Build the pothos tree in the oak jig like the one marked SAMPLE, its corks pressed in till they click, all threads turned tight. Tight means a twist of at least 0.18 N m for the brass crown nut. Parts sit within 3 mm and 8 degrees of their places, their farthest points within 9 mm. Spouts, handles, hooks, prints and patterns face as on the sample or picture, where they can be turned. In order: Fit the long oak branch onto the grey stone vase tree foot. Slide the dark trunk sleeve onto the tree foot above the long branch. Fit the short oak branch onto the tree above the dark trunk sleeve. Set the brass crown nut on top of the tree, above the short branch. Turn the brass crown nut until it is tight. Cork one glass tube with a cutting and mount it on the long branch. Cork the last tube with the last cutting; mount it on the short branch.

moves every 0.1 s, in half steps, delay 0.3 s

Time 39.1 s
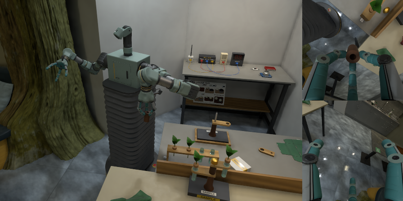C530 R317677653484545412402506521142t500418647i571541647m429541647e370697735 L494678525501600500584500446026t500525646i521489646m488493646e557646536

B447509510
B438510511
B434511512
B434510513
B438510512
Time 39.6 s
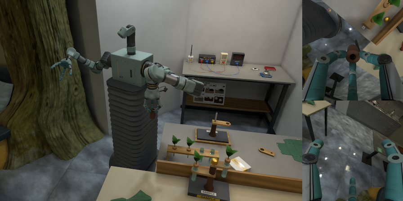C530 R326677661486545412402507519142t500418647i571541647m429541647e379697744 L505678536501600501585499448026t500525646i521489646m488493646e570646550

B446508510
B457507508
B471504506
Lm507506496 B485503503
B493504501
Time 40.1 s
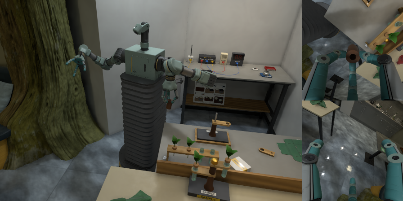C530 R348676681489545411401506515142t500418647i571541647m429541647e395697764 L532678563500600500587500451026t500525646i521489646m488493646e593647577

B493512501
L499500496 B487523501
B480534502
B473543502
B468550503
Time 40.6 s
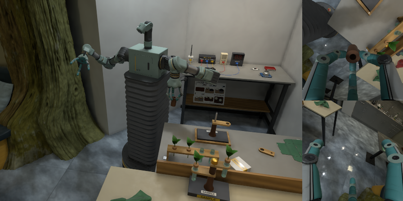C530 R352677685491545411401507514142t500418647i571541647m429541647e400697770 L538678569501600500588499452026t500525646i521489646m487493646e601647585

B465556503
B463560503
B462561503
B463560503
B464557504
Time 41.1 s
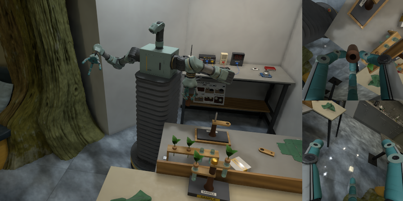C530 R380676686491545411401506513142t500418647i571541647m429541647e426697771 L566678572500600500588500453026t500525646i521489646m487493646e628647588

B467553503
B471547503
B476539502
B482529502
B489518501
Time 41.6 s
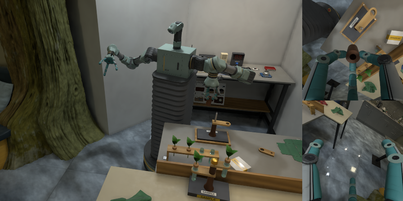C530 R410676686492545411401506512142t500418647i571541647m429541647e458697772 L598678573501600501589500454026t500525646i521489646m487493646e663646591

hold
hold
hold
Lt501487495i488511494
hold
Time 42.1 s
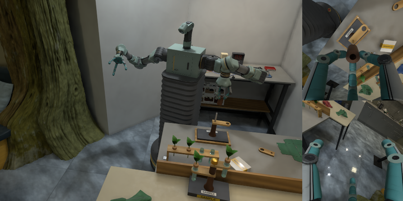C530 R430676687492545411401506512142t500418647i571541647m429541647e473697773 L618678576500600500589500454026t500525646i521489646m487493646e678646592

hold
hold
Lm506505497
hold
hold
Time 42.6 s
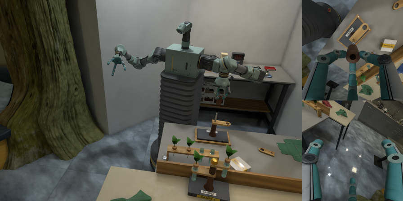C530 R427677687493545411401506512142t500418647i571541647m429541647e473697773 L616678575501600500589499454026t500525646i521489646m487493646e678646593

hold
hold
hold
L501508499501496499500
L500518497503490497500
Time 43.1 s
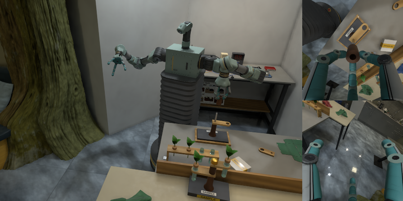C530 R428677686493545411401506512142t500418647i571541647m429541647e473697773 L616678575501600500589500454026t500525646i521489646m487493646e678646593

L496530493506480494500
L496536493506470492500
L494538492507464490500e484508487
L494538492508462489500
L496534493508468492500
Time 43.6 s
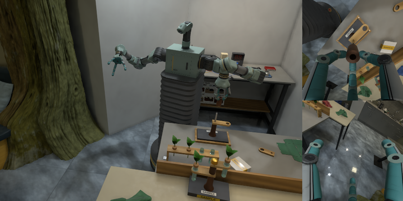C530 R428677687493545411401506512142t500418647i571541647m429541647e473697773 L616681575502600502591499458026t500525646i521489646m487493646e678647592

L499530493506476494500
L500520497503486497500
L501510499
hold
hold
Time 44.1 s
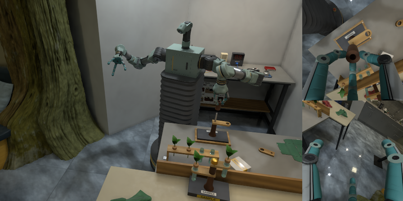C530 R428677687493545411401506512142t500418647i571541647m429541647e473697773 L615688573507599508598495479026t500525646i521489646m487493646e675650589

hold
L500500503
L499504501
L499508501
L500512500
L500512500
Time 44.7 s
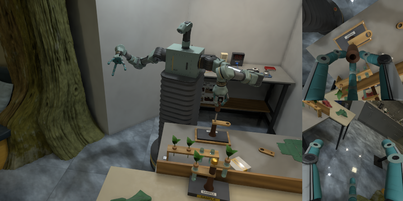C530 R428677687493545411401506512142t500418647i571541647m429541647e473697773 L615690573508599509598494483026t500525646i521489646m487493646e674651589

L500514500
L501512501
L501514501t501486494i488512493
L501514501
L501514501
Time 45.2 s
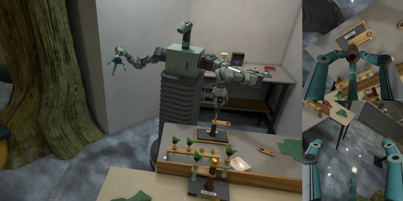C530 R428677687493545411401506512142t500418647i571541647m429541647e473697773 L615692572508599509598494483026t500525646i521489646m487493646e674652589

L501512501
L501512504
L500512503
hold
hold
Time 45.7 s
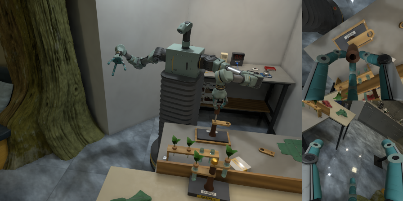C530 R428677687493545411401506511142t500418647i571541647m429541647e473697773 L615696572508599509598494483026t500525646i521489646m487493646e675653589

hold
L501500501
L503508503
L503522503
L504542501499500501500
L503558500
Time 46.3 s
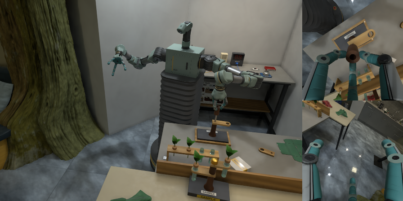C530 R428677687493545411401506512142t500418647i571541647m429541647e473697773 L614698572508599509598494483026t500525646i521489646m487493646e675654589

L503566500
L501564501
L503550503
L503536503t501490496i491509495m504504497
Lt500497499i497503499m502501499
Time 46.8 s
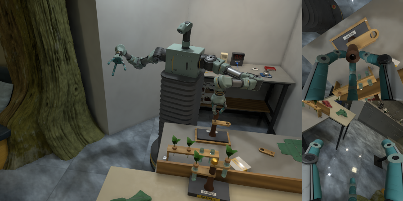C530 R428677687493545411401506511142t500418647i571541647m429541647e473697773 L615708572507599509598494483026t500525646i521489646m487493646e676658591

L501508501t500501500i501500500m499500500
Lt500502500i502499500m498499500
Lt500503500i503499500m497498500
Lt500504500i503498500m496498500
Lt500508500i507496500m486492500
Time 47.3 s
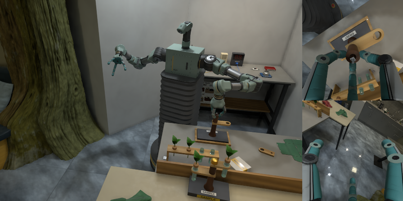C530 R428677687493545411401506511142t500418647i571541647m429541647e473697773 L615714572507599509598494483029t500526646i522488647m486492646e676661591

Lt500506500i505497500
Lt500502500
Li501499500
Lt500499500
hold
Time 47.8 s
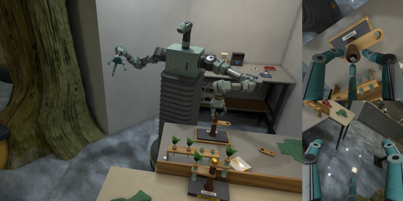C530 R428677687493545411401506512142t500418647i571541647m429541647e473697773 L615714572507599509598494483048t500534646i529484647m474486646e676661591

hold
L501484501
L501470501
L501444501
L504426501t500504500i504497500m496497500
L514416497500502500500t500513500i511493500m489493500
L530420490500506500500
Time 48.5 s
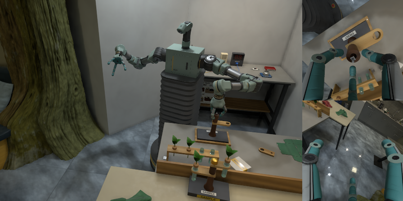C530 R428677687493545411401506512142t500418647i571541647m429541647e473697773 L615713572507599509598494483050t500533646i529484647m472484646e676661591

L561444479500516500500
L585474469499528501500
L596500466499538501500
L592516467499544501500
L583524470499548501500
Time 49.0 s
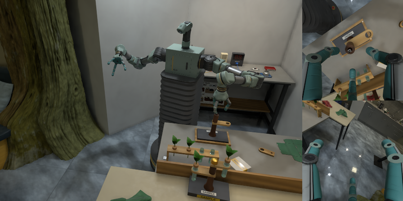C530 R428677687493545411401506512142t500418647i571541647m429541647e473697773 L618698571507599508598494480073t500545646i538478647m462478646e678654592

L575528473499550501500
L571528474499550501500
L569530476497548503500
L569530476497548503500
L569532476497548503500
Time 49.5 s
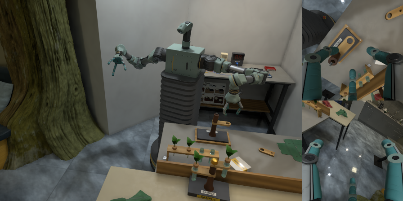C530 R428677687493545411401506512142t500418647i571541647m429541647e473697773 L636701564508600505588496452075t500546646i540477647m461477646e687652602

L569534476499550501500
L566534476500550503500
L566536476500548503500
L565536477500548503500
L566536476499548501500
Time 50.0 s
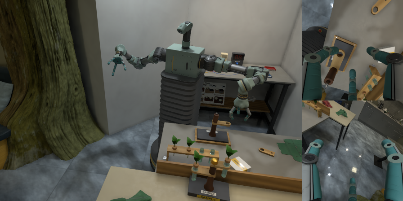C530 R428677687493545411401506511142t500418647i571541647m429541647e473697773 L650707558507600502567496425075t500546646i540477647m461477646e693651609

L568536477499550501500
L565538477500550503500
L565538477500548503500
L565540477500548503500
L565540477500548503500
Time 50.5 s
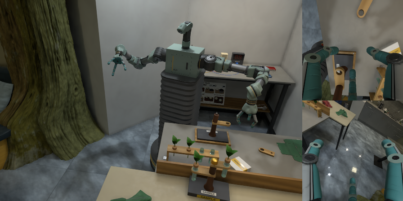C530 R428677687493545411401506511142t500418647i571541647m429541647e473697773 L663715553506600500537498407075t500546646i540477647m461477646e696651613

L565540477500550503500
L562540477500550503500
L562542477500550503500
L561544479501548501500
L561544479501548501500
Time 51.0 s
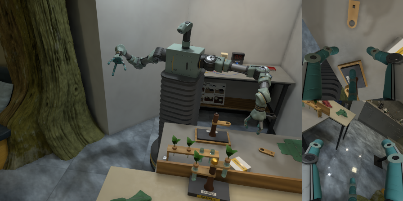C530 R428677686493545411401506511142t500418647i571541647m429541647e473697773 L676724548503600499504499400075t500546646i540477647m461477646e696651614

L562546477501548501500
L568552474501548501500
L572562473501548501500
L571570474500540500500
L565572477500530500500
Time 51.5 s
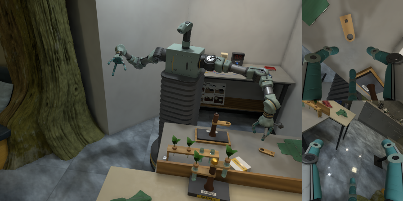C530 R428677686493545411401506511142t500418647i571541647m429541647e473697773 L689733543501600500470500405075t500546646i540477647m461477646e694654610

L547564484499518499500
L530548490
L514528497499504499500
hold
hold
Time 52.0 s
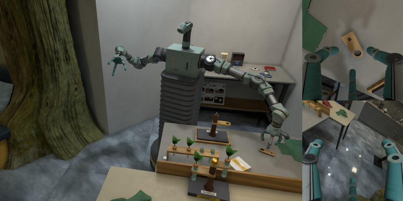C530 R428677686493545411401506511142t500418647i571541647m429541647e473697773 L702747537500600501447500415075t500546646i540477647m461477646e685664601

hold
hold
hold
hold
L499496501
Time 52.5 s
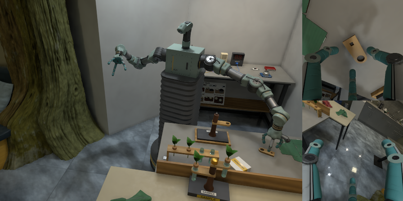C530 R428677687492545411401506511142t500418647i571541647m429541647e473697773 L704751537500600500445500416075t500546646i540477647m461477646e683667599

L497496503
hold
L497496503
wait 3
L501510501
L501524501
L501540501
L501546501t500496500i496502500m503502500
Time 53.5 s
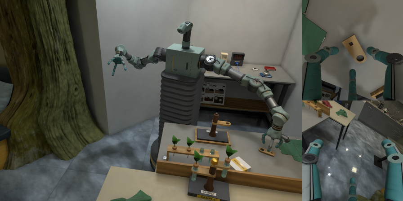C530 R428677686492545411401506512142t500418647i571541647m429541647e473697773 L704751537500600500445500416075t500546646i540477647m461477646e683666599

L501544501t500495500m504502500
L500536503t500495500i496503500
L500520503t500495500i496503500m504502500
Lt500495500i496503500m504502500
Lt500495500i495502500m504502500
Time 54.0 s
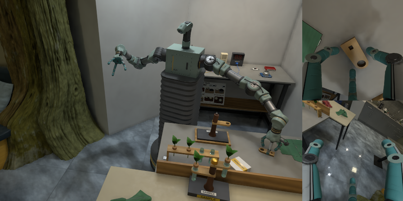C530 R428677686492545411401506512142t500418647i571541647m429541647e473697773 L704758536500600500445500416073t500544646i538478647m462478646e679672596

L500498503t500495500i495502500m504502500
Lt500499500i495502500m504503500
Lt500501500i500501500
Lm503503500
Li502500500m504503500
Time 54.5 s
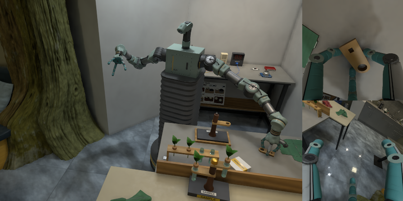C530 R428677687492545411401506511142t500418647i571541647m429541647e473697773 L704761537500600500445500416059t500537647i532481647m468480646e677675595

Lt500495499i494504498m503502499
Lt500490498i488507497m507505498
Lt500486497i484509495m511507496
Li489508496m510508496
Lt500485496i493509497m509509496
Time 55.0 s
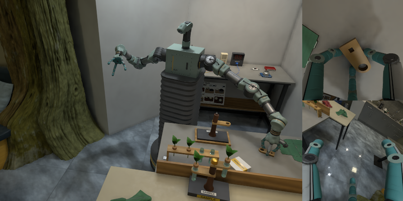C530 R428677686492545411401506512142t500418647i571541647m429541647e473697773 L704762537500600500445500416054t500538647i529482646m472483646e677675595

Lt500486496i498509499m504509498
Li499510499
Lm502510498
L500490503
L500476503i493508496m507507497
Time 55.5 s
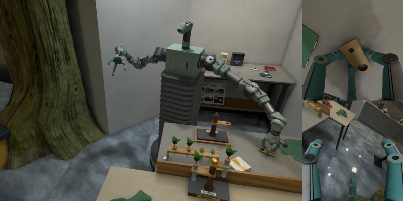C530 R428677686492545411401506512142t500418647i571541647m429541647e473697773 L704762537500600500445500416044t500537647i520484645m478484645e677675595

L497454503500498500500
L490428507e545434523
L476404513500496503500
L458386523500494503500i496508498m504508498
L438382531500490503500
